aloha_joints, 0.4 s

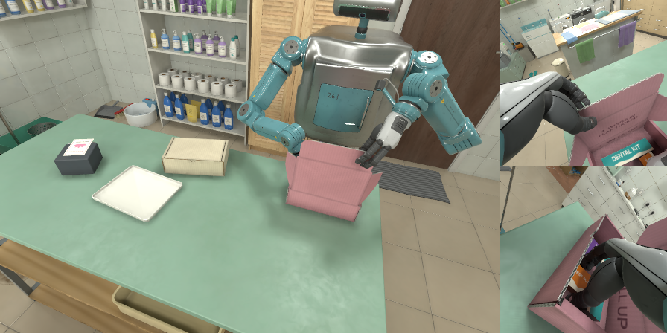R joints 43 26 -49 103 61 -73 -40, 433 -44 798, 9 -1 -100, 0 100 -1, 65, tips 15 7 124, 21 87 125, 4 87 125. L joints 71 24 -41 107 49 -93 65, 551 64 1049, -4 -42 -91, -100 0 5, 23, tips 15 -28 124, 21 -66 125, 4 -66 125. Torso joints 269. Base. Camera 1192 -54 1465, -74 -23 -63, -32 95 3
[1.241, 0.425, -0.722, 1.870, 0.863, -1.630, 1.135, 0.24, 0.015, -0.028, 0.124, 0.021, -0.066, 0.125, 0.004, -0.066, 0.125, 0.745, 0.451, -0.863, 1.805, 1.073, -1.273, -0.694, 0.68, 0.015, 0.007, 0.124, 0.021, 0.087, 0.125, 0.004, 0.087, 0.125, 0.269, 0.000, 0.000, 0.000]

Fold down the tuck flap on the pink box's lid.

[1.165, 0.447, -0.741, 1.896, 0.818, -1.574, 1.132, 0.25, 0.016, -0.027, 0.124, 0.021, -0.066, 0.125, 0.004, -0.066, 0.125, 0.738, 0.449, -0.868, 1.786, 1.069, -1.261, -0.708, 0.68, 0.015, 0.007, 0.124, 0.021, 0.087, 0.125, 0.004, 0.087, 0.125, 0.269, 0.000, 0.000, 0.000]
